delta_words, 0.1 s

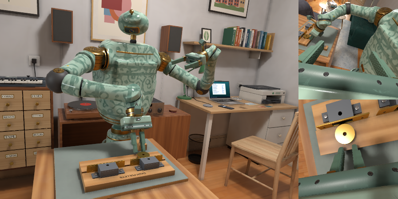R -10 351 735, 20 88 -43, -91 1 -41, 20. L 160 44 1090, -86 33 -40, -45 -10 89, 110. Camera 403, 2 21 98, 100 -8 0

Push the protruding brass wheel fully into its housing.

R away 1 tipaway 0 close 7 L right 0
